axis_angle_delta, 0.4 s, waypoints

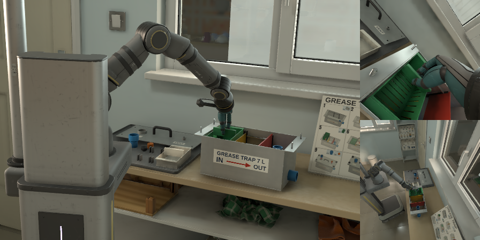R 437 -389 152, 4 -2 -100, 97 -25 4, 4, tips 13 30 105, 18 47 105, 4 46 105. Base. Camera -1311 -408 692, 96 10 -28, 11 -99 3

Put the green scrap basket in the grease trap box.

position: 0.0 -0.1 -0.7; rotation: -0.26 -0.88 0.40 0.1; gripper: 0.0; thumb: -0.1 0.7 -0.2; index: -0.1 -0.4 -0.1; middle: 0.0 -0.3 -0.1
